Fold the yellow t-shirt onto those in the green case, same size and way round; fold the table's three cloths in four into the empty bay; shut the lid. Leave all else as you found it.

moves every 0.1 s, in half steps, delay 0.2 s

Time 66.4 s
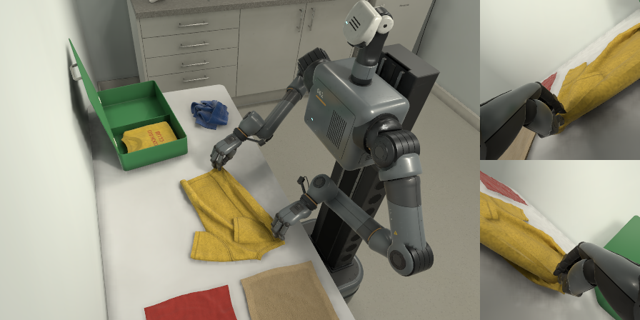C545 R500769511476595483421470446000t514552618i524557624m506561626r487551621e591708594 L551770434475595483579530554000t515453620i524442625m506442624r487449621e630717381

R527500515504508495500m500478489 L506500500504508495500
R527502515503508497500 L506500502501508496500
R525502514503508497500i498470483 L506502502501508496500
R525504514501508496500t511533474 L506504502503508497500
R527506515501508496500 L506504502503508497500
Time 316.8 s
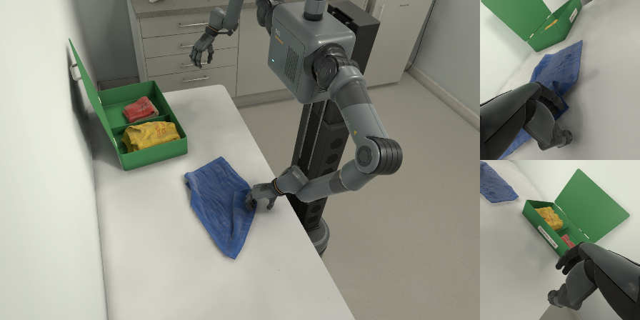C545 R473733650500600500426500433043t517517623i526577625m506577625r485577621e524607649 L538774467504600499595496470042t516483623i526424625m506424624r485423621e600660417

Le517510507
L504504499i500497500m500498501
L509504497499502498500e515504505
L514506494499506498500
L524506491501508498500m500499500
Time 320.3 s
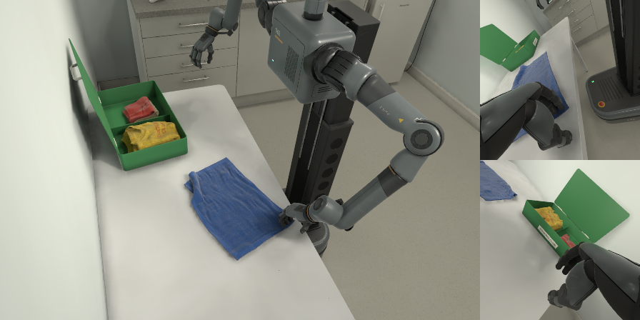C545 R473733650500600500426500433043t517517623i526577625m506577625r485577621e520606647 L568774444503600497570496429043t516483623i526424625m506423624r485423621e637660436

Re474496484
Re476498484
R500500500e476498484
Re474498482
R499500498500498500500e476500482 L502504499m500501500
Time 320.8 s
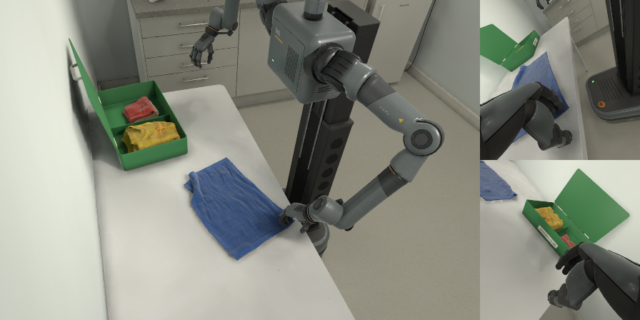C545 R473733650500600500426500433043t517517623i526577625m506577625r485577621e514605643 L568774444503600497570496429043t516483623i526424625m506423625r485423621e637659436

R490500486500496500500e489502495 L502502499
R478500475498494501500 L502500499500498500500i500498500
R466502460494490505500 L501496498500496500500
R458506447494488506500 L501490498502494501500
R451506433491484508500 L499486498501492502500
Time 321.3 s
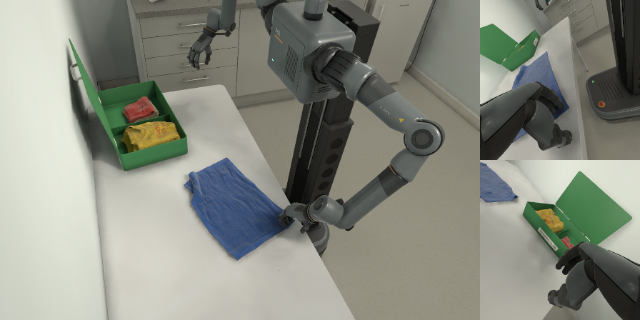C545 R469734647499600499428498430043t517517623i526577625m506577625r485577621e510605641 L568774444503600497571496429043t516483623i526422625m506424625r485423621e637659436

R450506424489482507500 L498484499501492502500i500501500m500499500
R454506423491482508500 L498484499501492502500
R461506421491482508500 L498486499503492503500
R471504422491484508500 L496488499503492503500i500501500
R480504423492486506500 L496488499501488502500
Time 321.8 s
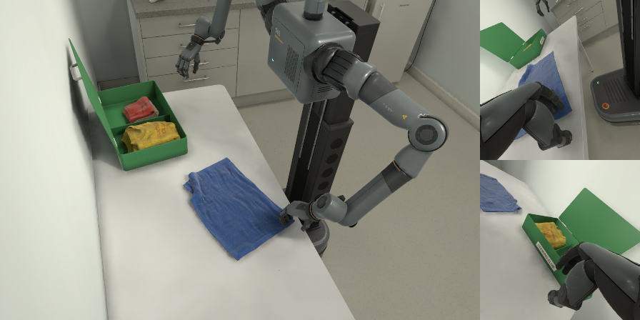C545 R457735628493599491440488421043t517517623i526577625m506577625r485577621e511611646 L568770444501600499576498434044t516483623i526423625m506423625r485423621e639657438

R487504419495490503500 L493488496499482502500
R494504417498494501500 L489488495500476500500
R500502412499496502500 L485486495500474500500
R503502409500496500500 L483488493500476500500
R505502408500496500500 L480488492500476500500
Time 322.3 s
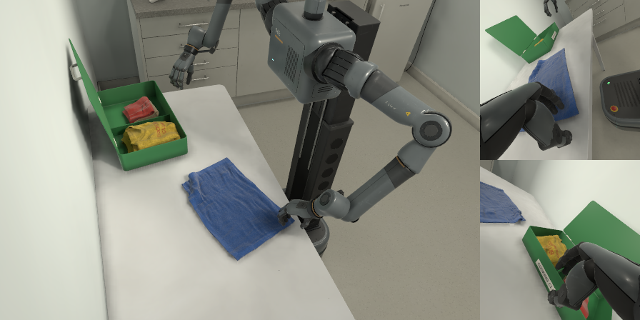C545 R453737606491599485449483416043t517517623i526577625m506577625r485577621e513619651 L566767443500600500585500447043t516483623i526423625m506423625r485423621e642655440

R510504405500496500500 L478488491500474500500
R513504404500496500500 L475490492500474500500
R514502408500496500500e545632531 L474492490500474500500
R512500412499496502500e543640515 L473492492500476500500
R515502409e526630496 L475494492500476500500
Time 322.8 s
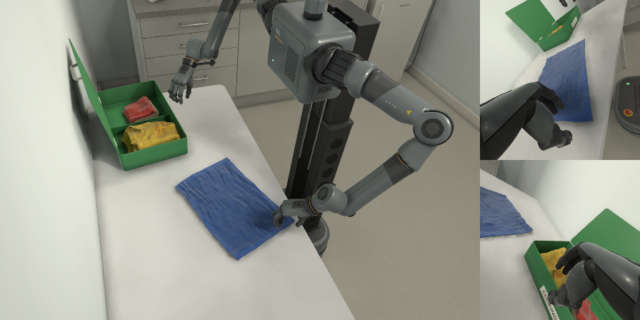C545 R455738580492599485452483414043t517517623i526577625m506577625r485577621e517635657 L560764441500600500595500469043t516483623i526423625m506423625r485423621e642653440

R515506409500500500500e516620482 L476498490500474500500
R517506411501502498500e511614470 L476498490500474500500
R519506412502506499500e511614457 L475500492500472500500
R521506410502510499500 L476500495500472500500
R522506408502512499500 L475500494499472502500
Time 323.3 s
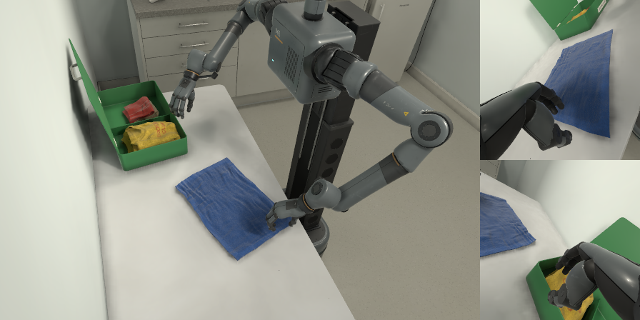C545 R459739556493599486452484414043t517517623i526577625m506577625r485577621e524669655 L553762438500600500600500492043t516483623i526423625m506423625r485423621e639652437

R524508409502512499500 L473502494500470500500
R523510411502510499500 L472502496500470500500
R522512413502510499500 L472502496498472499500
R521514417502512499500 L472502496498472499500e477514485
R521514419502512499500 L474500496500472500500e483514488
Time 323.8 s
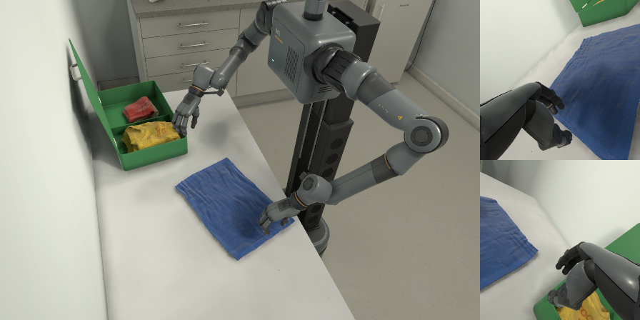C545 R465741532493599489443487419043t517517623i526577625m506577625r485577621e525696638 L546763437500600500598500520043t516483623i526423625m506423625r485423621e634653433

R520516422503510497500 L476502497500472500500e487520494
R519518424503510497500 L477504499500472500500e490528499
R515522431503512497500 L479504500500472500500e493530502
R511528436503512497500 L481504500500474500500
R507544444504514495500 L483506501500478500500
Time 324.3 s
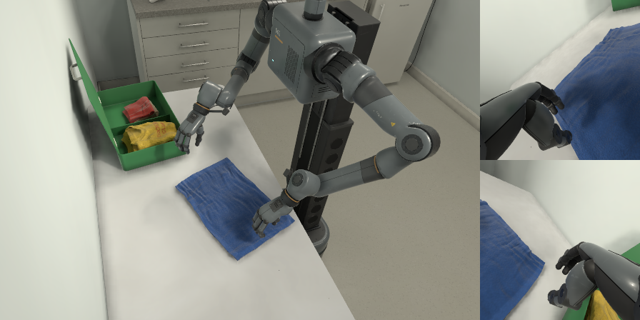C545 R470746511494600493435491425043t517517623i526577625m506577625r485577621e525709616 L540764436500600500589500545043t516483623i526423625m506423625r485423621e630659430

R503562449506516495500 L485510500498482499500
R501570456506514495500 L489514501498484499500
R498566464504512495500 L489514501499488502500
R499552475503508497500 L493510502500490500500
R500538485503506497500 L495506503500494500500
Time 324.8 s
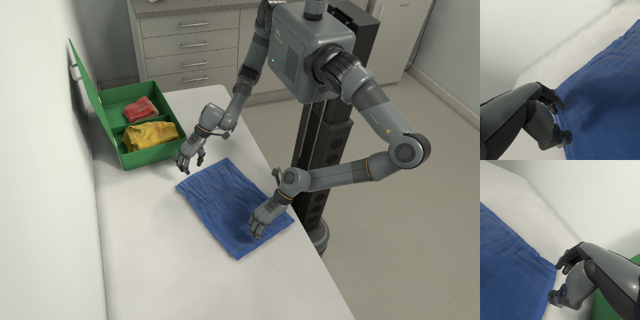C545 R472760497498600499425498434043t517517623i526577625m506577625r485577621e526714598 L536766436500600500580500561043t516483623i526423625m506423625r485423621e629668433

R500520494 L498502501500496500500
hold
hold
R501500502 L502502501t500501500r500499500
R514508509t500499500i500501500m500501500r500501500 L501508502
R529516513 L499514502499502502500i500499500m500499500r500499500
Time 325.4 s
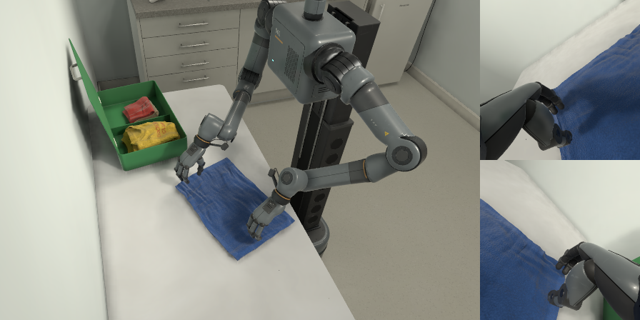C545 R472767494500600500423500437043t517517623i526577625m506577625r485577621e526715592 L535767436500600500577500564043t516483623i526423625m506423625r485423621e628671434

R536520517498502501500 L499516502
R535518515t500499500i500501500m500501500r500501500 L500516500r500499500
R529516513 L499514502
R526514512 L499512502t500501500i500499500m500499500
R522512509 L500512500
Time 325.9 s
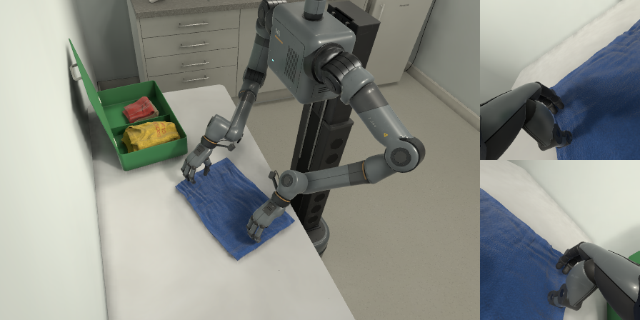C545 R478770497499600499422499437045t516516623i526578625m506578625r485578621e532716596 L535771437499600500577501563045t516484623i526422625m506422625r485422621e628674436

R519512508 L500510500498500501500
R511510505e502500507 L499508502
R503510503e497498503 L500508500500500500500
R500506500499500502500e498500501 L498506499
R500506500 L500506500
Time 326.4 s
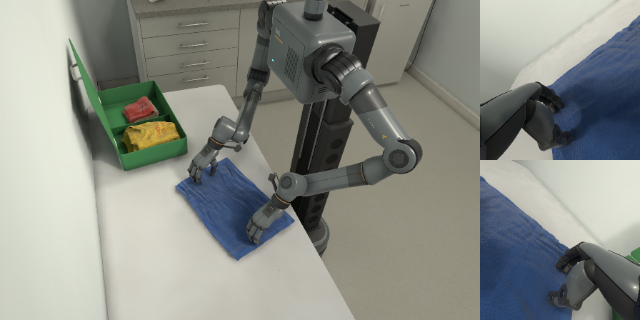C545 R484774499499600499422499437046t516516623i526578625m506578625r485578621e536716598 L535774437498600499577502563046t516484623i526422625m506421625r485422621e628677437

Lt501500500
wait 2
R498504499t501499500 Lt501500501
Rt500502500i500497500m500497500r500498500 L502506501t501497501i500503500m500503500r500502500
R500504500t501507500m500498500r501494500 Lt501496500m500501500r500505500
Rt501514498i499493499m500496499 Lt501488498i500506499m500503499r501506500
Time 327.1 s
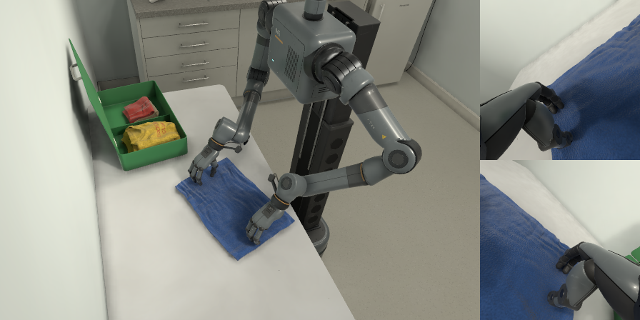C545 R484775499499600499422498437046t517516623i526578625m506578625r485578621e535716599 L535774437498600499577502563047t516485623i526422625m506422625r485422621e628677437

Rt501520496i499490498m500495498r500495500 Lt502481497i499510499m500505499
Rt501517497i499490499m500494499r500496500 Lt501482496i499510498m500506499r500503500
Rt501511498i499493499m500494500r500496500 Lt501487497i499508498m500506499r500504500
Rt500503500r500495500 Lt500494499i500505499m500505500r500505500
Rt500499501i500498500m500497500r500495500 Lt500501502i500502501r500505500
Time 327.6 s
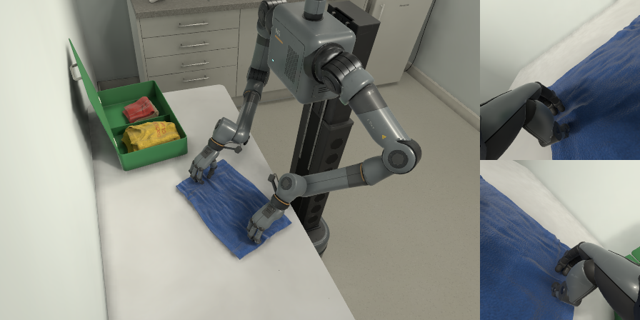C545 R484775499499600499422498437020t518534621i525568623m506572623r485571621e535716599 L535774437498600499577502563022t518468621i526431624m506427623r485428621e628677437

Rt499496501m500498500r500496500 Lt499505502i500500501r500504500
Rt499496501i500500501 Lt500503502i500501501m500502501r500504500
Rt499494502i500502501m500500501r500501500 Lt500503501r500504500
Rt499494502i500503501m500502501r500501500 Lt500497499i500503500m500503500
Rt500502500i500499500m500499500r500498500 Lt500494498i500505499m500504499r500503500
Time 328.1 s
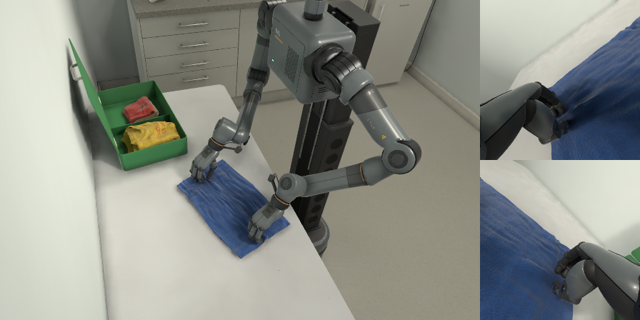C545 R484775499499600499422498437016t517534621i525565624m506567623r486564621e535716599 L534774437498600499577502563015t517466622i525435623m506432623r486435621e628677438

Rt501510498i500494499m500497500 Lt500498500i500503500m500503500
Rt501511497m500497499 Lt500502501i500501500
Rt501512496i499493498m500496499r500498500 Lt500498500i500502499m500502500r500501500
Rt501510497i500494498m500496499r500498500 L502504501t501490497i500506498m500504499r500502500
hold
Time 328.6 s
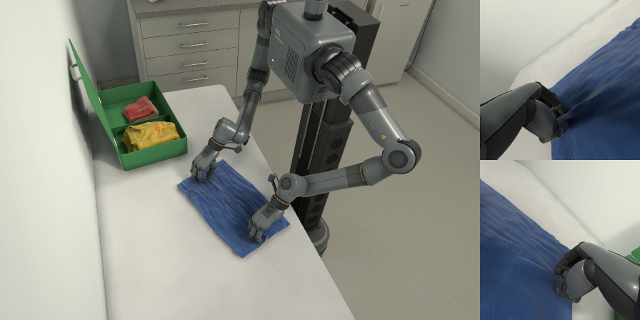C545 R484775499499600499422498437009t518538621i525562624m506565624r486563621e535716599 L534774437498600499577502563009t518463621i525439624m506437624r486439621e628677438

Ri500494499m500497500r500498500 Lt501491497i499506498m500504499
Rt501507498 Lr500501500
Rt501508497i499493498m500496499r500498500
Rt501509497i499493498r500498500 Li499507498r500501500
Rm500496499
Lt501491497
Ri499492498r500499500 Lm500504499
Rt501510497m500496499 Lr500501500
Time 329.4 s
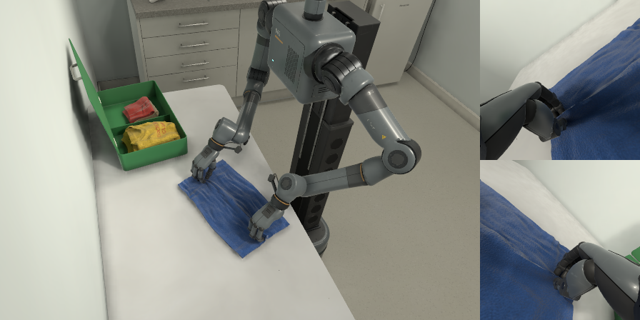C545 R484775499499600499422498437003t518541621i525560624m506561624r486558621e535716599 L534774437498600499577502563004t518460621i525440623m506439623r486442621e628677438

Li499508498
Ri499491497m500496499r500499500
Rt501511496m500495499r500498500 Lt501490497
Lm500504499
Lr500501500
Ri499490497m500495498 Li499508497
Lt501489496i499509497
Lm500505499
R500500500t501512495 L502502501
R498494499r500499500 L500496500
R496486499 L499486498r500501500e497486489
R494476498 L495476496500502500500e496480486
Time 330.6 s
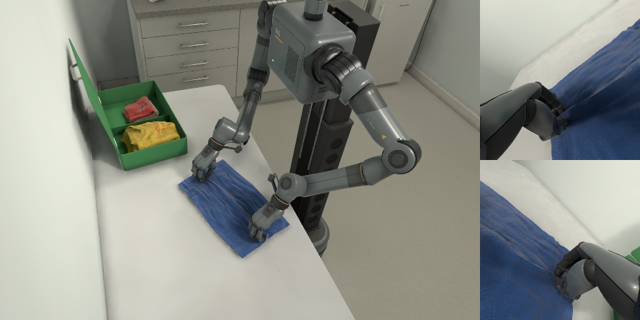C545 R484775499499600499422498437002t518541622i525560624m506560624r487556621e535716599 L534774437498600499577502563003t518460622i525440624m506441624r487444621e628677437

R492470498499502502500 L491470495498502501500e498480487
R490464497497504503500 L485466493497502503500
R489462495497504503500 L483464488497504503500
R485464493499504504500 L479464487497504503500
R483466493499504504500 L475466486497504503500
